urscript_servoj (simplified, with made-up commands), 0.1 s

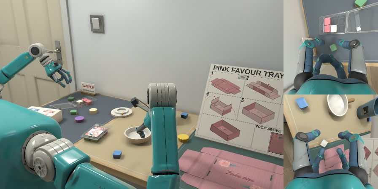R joints 5 77 57 123 -69 104 -97, 341 -432 112, 44 36 -82, 68 -73 5, 63, tips 0 -43 123, 33 0 124, 0 33 124, -33 0 124. L joints 74 67 -24 98 -82 90 -100, 548 253 106, 30 -49 -82, -85 -53 0, 43, tips 0 29 123, 28 0 123, 0 -28 123, 17 0 79. Torso joints 201. Base. Camera -323 -848 540, 76 54 -35, 57 -82 -2
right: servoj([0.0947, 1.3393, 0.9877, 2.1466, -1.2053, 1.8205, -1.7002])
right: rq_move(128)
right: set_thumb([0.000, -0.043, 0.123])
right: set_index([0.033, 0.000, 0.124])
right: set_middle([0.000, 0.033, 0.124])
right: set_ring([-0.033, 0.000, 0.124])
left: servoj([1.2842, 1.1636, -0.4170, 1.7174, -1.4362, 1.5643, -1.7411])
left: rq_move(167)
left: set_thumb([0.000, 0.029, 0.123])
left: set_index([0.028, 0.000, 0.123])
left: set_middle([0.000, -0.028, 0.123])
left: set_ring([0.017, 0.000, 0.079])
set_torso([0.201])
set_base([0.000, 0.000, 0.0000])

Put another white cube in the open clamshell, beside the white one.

right: servoj([-0.0566, 1.3220, 0.9914, 2.0970, -1.2024, 1.7665, -1.8535])
right: rq_move(157)
right: set_thumb([0.000, -0.031, 0.123])
right: set_index([0.028, 0.000, 0.124])
right: set_middle([0.000, 0.028, 0.124])
right: set_ring([-0.028, 0.000, 0.124])
left: servoj([1.2714, 1.2353, -0.4017, 1.7756, -1.4651, 1.5552, -1.5904])
left: set_middle([0.000, -0.029, 0.123])
set_torso([0.200])
